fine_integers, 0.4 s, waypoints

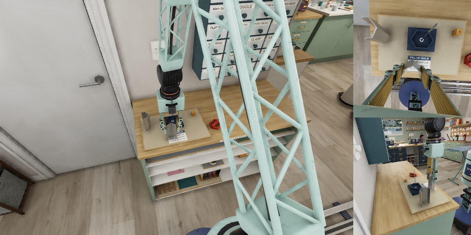R 631 73 102, 0 0 -100, -8 -100 0, 57. Camera 58 190 793, 67 -17 -72, -25 -97 0
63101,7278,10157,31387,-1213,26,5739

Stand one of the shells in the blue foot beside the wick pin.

63106,7276,13793,31390,-1217,38,4769
